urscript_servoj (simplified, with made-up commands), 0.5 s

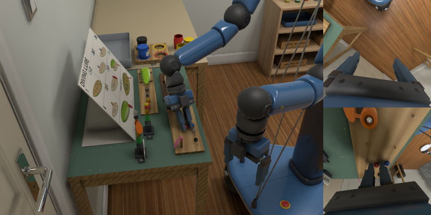R joints -19 26 53 30 -77 -89, 534 52 31, -9 49 -87, -98 -19 0, 18. L joints 22 13 97 0 -110 3, 478 376 132, 0 0 -100, -42 91 0, 94. Torso joints 742. Camera 814 897 814, -18 -77 -62, -96 26 -5
right: servoj([-0.3233, 0.4603, 0.9317, 0.5291, -1.3489, -1.5506])
right: rq_move(206)
left: servoj([0.3842, 0.2299, 1.6892, 0.0031, -1.9212, 0.0552])
left: rq_move(0)
set_torso([0.742])

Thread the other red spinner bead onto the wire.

right: servoj([-0.3233, 0.4583, 0.9350, 0.5294, -1.3510, -1.5502])
right: rq_move(227)
